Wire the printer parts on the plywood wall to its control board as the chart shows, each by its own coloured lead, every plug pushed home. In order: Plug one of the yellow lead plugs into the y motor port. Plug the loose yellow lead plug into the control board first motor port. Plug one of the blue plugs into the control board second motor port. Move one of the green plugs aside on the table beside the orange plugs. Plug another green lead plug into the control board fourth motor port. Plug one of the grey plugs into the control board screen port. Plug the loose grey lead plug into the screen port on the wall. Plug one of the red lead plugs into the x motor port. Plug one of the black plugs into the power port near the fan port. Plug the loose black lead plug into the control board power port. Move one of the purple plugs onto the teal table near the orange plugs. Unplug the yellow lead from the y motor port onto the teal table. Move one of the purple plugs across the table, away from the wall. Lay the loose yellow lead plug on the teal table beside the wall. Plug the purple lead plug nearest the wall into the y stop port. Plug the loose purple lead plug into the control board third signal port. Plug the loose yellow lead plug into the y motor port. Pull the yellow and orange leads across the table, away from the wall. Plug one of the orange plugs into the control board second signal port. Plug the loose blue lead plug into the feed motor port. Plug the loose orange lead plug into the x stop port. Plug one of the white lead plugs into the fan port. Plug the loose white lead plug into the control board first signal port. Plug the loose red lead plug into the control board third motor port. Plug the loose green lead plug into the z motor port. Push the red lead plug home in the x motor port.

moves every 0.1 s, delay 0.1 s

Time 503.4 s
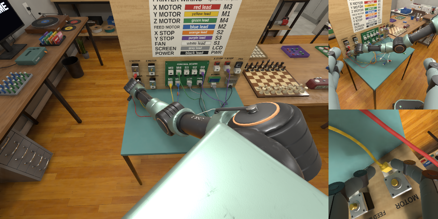C551 R458666424494573568414462533042t500479645i512520646m488558647e508605323 L412547279570529565568500427126t500575645i512426647m488426647e405487181

R519482478
R527486480
R532491481
R533495481500499500500
R533498480501496498500
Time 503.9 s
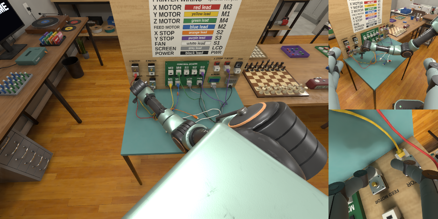C551 R469659414493573568414462533042t500479645i512520646m488558647e522618313 L412547279570529565568500427126t500575645i512426647m488426647e404487181

R533499478501493497500
R531501476502490495500
R530502474502488495500
R528504472502487494500
R527504472503486494500
